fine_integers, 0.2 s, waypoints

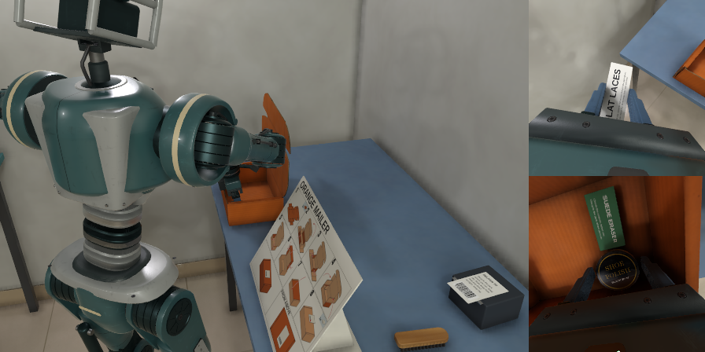R 510 -18 805, 10 -13 -99, -81 -59 -1, 81. L 568 330 992, 70 0 -71, -33 -89 -33, 38. Base. Camera -686 -723 1649, 79 40 -47, 44 -90 -2
51044,-1783,80524,27298,-13891,2348,8131,56758,32998,99168,-26691,6501,-10966,3818,0,0,0

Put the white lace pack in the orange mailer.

51070,-1981,82963,27310,-13903,2346,8131,56759,33019,99201,-26718,6446,-10984,3253,-21,-38,5
